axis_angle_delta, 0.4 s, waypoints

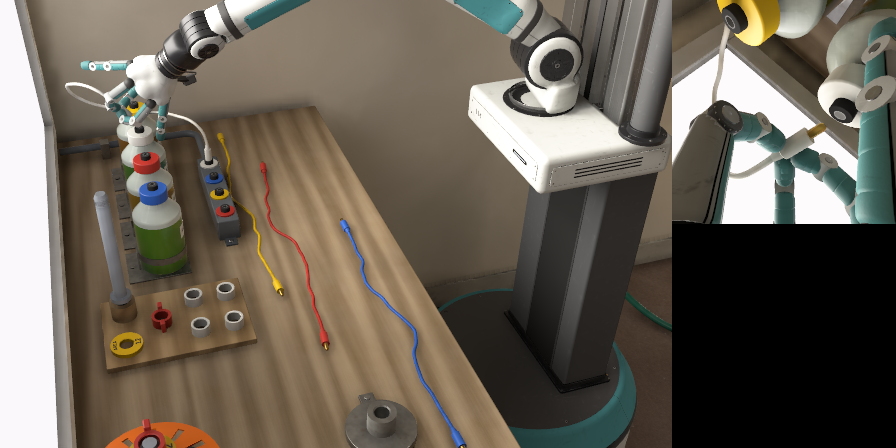R 888 -185 217, 67 -32 -67, 42 91 0, 9, tips 0 -12 132, 98 -31 141, 7 12 132, -7 10 132, -100 -32 140. Base. Camera 909 1335 998, -24 -77 -59, -95 30 0

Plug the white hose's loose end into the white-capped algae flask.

position: -0.2 0.4 -1.4; gripper: 0.0; thumb: 0.0 1.1 -0.8; index: 0.1 -0.1 -0.1; middle: -0.6 -1.0 -0.8; ring: 0.6 -0.8 -0.7; little: 0.0 0.0 0.0
base: 0.0 0.0 0.0
